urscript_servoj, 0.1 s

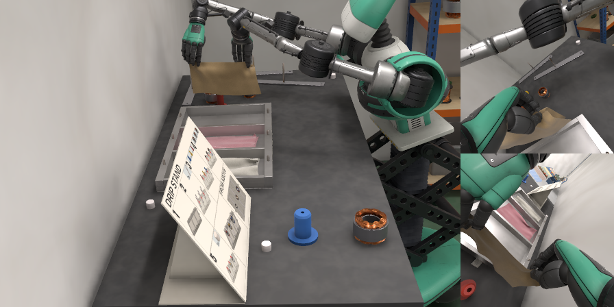R joints 118 34 -74 34 111 -93 -75, 681 -298 211, 17 -3 -98, 20 98 0, 0, tips 15 40 124, 21 51 126, 3 49 125, -13 47 122, -28 48 109. L joints 122 -18 -84 37 125 -76 -44, 498 -253 194, 0 0 -100, 20 98 0, 0, tips 16 -49 121, 19 -62 126, 3 -56 125, -13 -52 122, -28 -54 109. Torso joints 143. Base. Camera 769 1659 845, -8 -88 -46, -99 13 -7
servoj([2.0516, 0.5966, -1.2840, 0.5946, 1.9328, -1.6300, -1.3089]) # right
rq_move(255) # right
set_thumb([0.015, 0.040, 0.124]) # right
set_index([0.021, 0.051, 0.126]) # right
set_middle([0.003, 0.049, 0.125]) # right
set_ring([-0.013, 0.047, 0.122]) # right
set_little([-0.028, 0.048, 0.109]) # right
servoj([2.1317, -0.3224, -1.4640, 0.6539, 2.1796, -1.3218, -0.7716]) # left
rq_move(255) # left
set_thumb([0.016, -0.049, 0.121]) # left
set_index([0.019, -0.062, 0.126]) # left
set_middle([0.003, -0.056, 0.125]) # left
set_ring([-0.013, -0.052, 0.122]) # left
set_little([-0.028, -0.054, 0.109]) # left
set_torso([0.143])
set_base([0.000, 0.000, 0.0000])

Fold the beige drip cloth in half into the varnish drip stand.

servoj([2.0226, 0.6131, -1.2769, 0.6206, 1.9303, -1.6099, -1.3138]) # right
set_thumb([0.020, 0.075, 0.106]) # right
set_index([0.019, 0.031, 0.116]) # right
set_middle([0.005, 0.040, 0.120]) # right
set_little([-0.028, 0.049, 0.109]) # right
servoj([2.1097, -0.3388, -1.4709, 0.6388, 2.1651, -1.3041, -0.7748]) # left
set_thumb([0.019, -0.072, 0.108]) # left
set_index([0.020, -0.039, 0.117]) # left
set_middle([0.004, -0.047, 0.121]) # left
set_ring([-0.013, -0.053, 0.122]) # left
set_base([0.000, 0.000, -0.0001])
